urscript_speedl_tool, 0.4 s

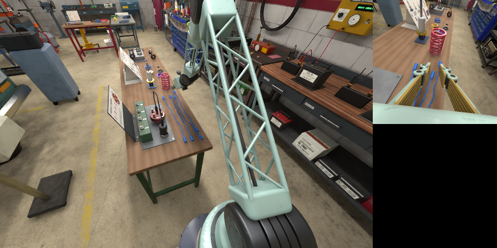R -94 640 1072, -35 64 69, 88 -3 48, 30. Camera 1585, 0 72 70, 100 0 0

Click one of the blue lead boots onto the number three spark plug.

speedl(in_tool([0.041, 0.066, 0.224, -0.11, 0.16, 0.17]), a=5)
rq_move(211)
